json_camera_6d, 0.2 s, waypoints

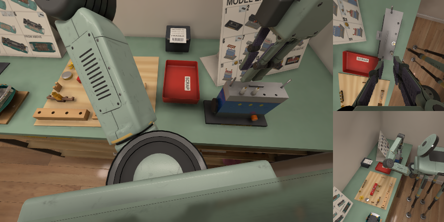R 189 -96 295, 0 48 88, 16 86 -48, 25. Base. Head -8 61. Camera 450, 0 -48 -88
{"arm": {"position": [0.189, -0.096, 0.295], "rotation": [0.988, -0.139, 0.072, 0.156, 0.865, -0.477], "gripper": 0.025}, "base": [0.000, 0.000, 0.000], "head": [-0.146, 1.068]}

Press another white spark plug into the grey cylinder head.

{"arm": {"position": [0.141, -0.101, 0.304], "rotation": [0.949, -0.277, 0.152, 0.316, 0.831, -0.458], "gripper": 0.025}, "base": [0.000, 0.000, 0.000], "head": [-0.146, 1.067]}
